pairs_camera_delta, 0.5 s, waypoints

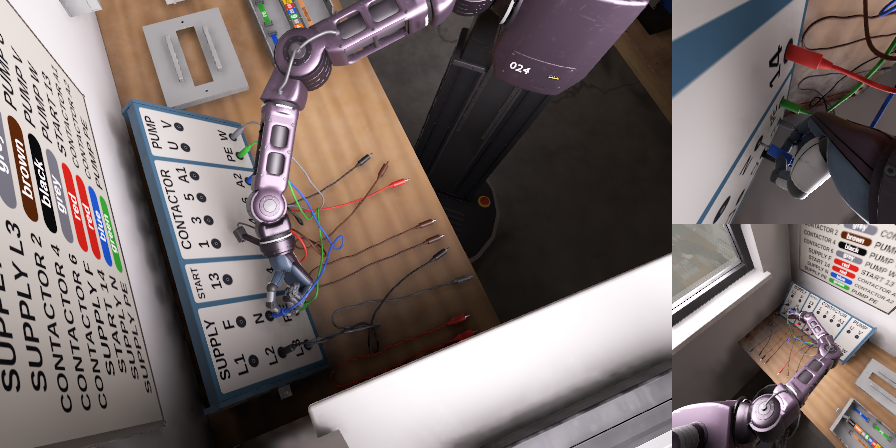R -98 166 815, -21 94 -29, 71 34 61, 1, tips 15 30 90, 15 48 92, 5 37 53, -8 36 47, -18 35 43. Base. Camera 958, 4 -34 -94

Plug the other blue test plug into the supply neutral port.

position x=-1 y=+0 z=+1 rotation rx=+0.0 ry=+0.0 rz=+0.1 grip=-1 thumb thumb_x=+4 thumb_y=+24 thumb_z=-17 index index_x=+6 index_y=-24 index_z=-19 middle middle_x=+0 middle_y=+0 middle_z=+0 ring ring_x=+0 ring_y=-1 ring_z=+0 little little_x=+1 little_y=-1 little_z=+0
